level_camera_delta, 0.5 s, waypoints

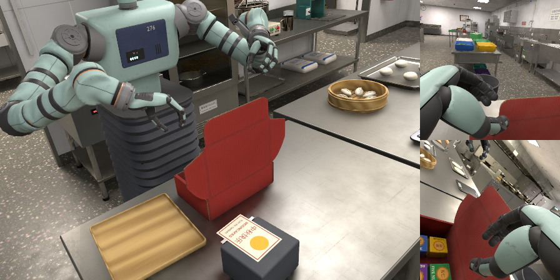R -127 346 706, 34 93 13, 94 -34 -2, 29, tips 13 18 105, 18 60 106, 3 60 106. L 92 272 841, -46 59 -66, -72 18 67, 25, tips 13 -22 104, 18 -58 105, 4 -60 105. Base. Camera 591, -5 49 87, 99 10 0

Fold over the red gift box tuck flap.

R514480480541537494499t500500500i500500500m500500500 L518512456507511497504t499503501i500498501m500500500
